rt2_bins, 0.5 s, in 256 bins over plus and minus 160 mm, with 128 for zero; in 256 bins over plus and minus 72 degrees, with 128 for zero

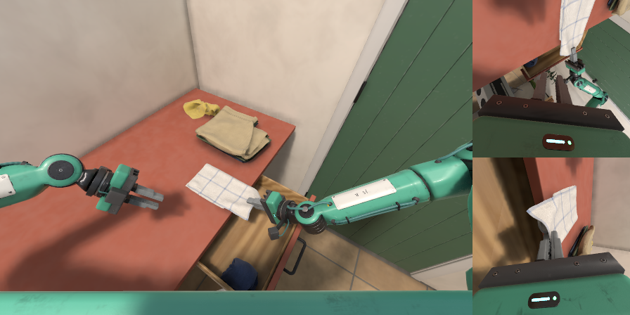R 456 -53 848, 49 72 -49, 27 41 87, 2. L 388 218 980, 0 -76 -65, 54 -55 64, 18. Base. Head 0 48. Camera 133 1 1443, 67 0 -75, 0 -100 0

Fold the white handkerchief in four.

0 120 117 144 114 138 127 255 128 128 128 128 128 128 214 128 128 128 128 128
